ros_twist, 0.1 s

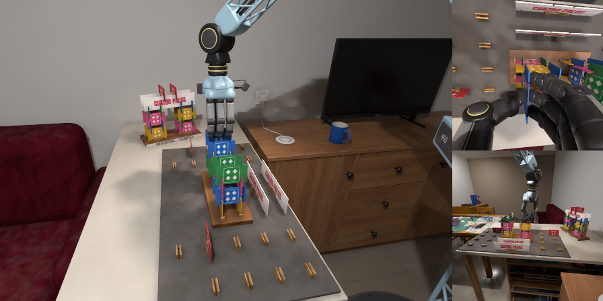R 777 -46 206, -6 10 -99, -52 84 12, 0, tips 0 -12 175, 30 8 177, 0 8 178, -30 9 177. Base. Camera 471 686 552, 31 -82 -47, -93 -36 2

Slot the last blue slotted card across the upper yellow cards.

twist: {linear: {x: 0.000, y: -0.002, z: -0.049}, angular: {x: 0.00, y: 0.00, z: 0.00}}
gripper: {position: 0.000}
thumb: {thumb_x: 0.000, thumb_y: 0.000, thumb_z: 0.000}
index: {index_x: 0.000, index_y: 0.000, index_z: 0.000}
middle: {middle_x: 0.000, middle_y: 0.000, middle_z: 0.000}
ring: {ring_x: 0.000, ring_y: 0.000, ring_z: 0.000}
cmd_vel: {linear: {x: 0.000, y: 0.000}, angular: {z: 0.00}}
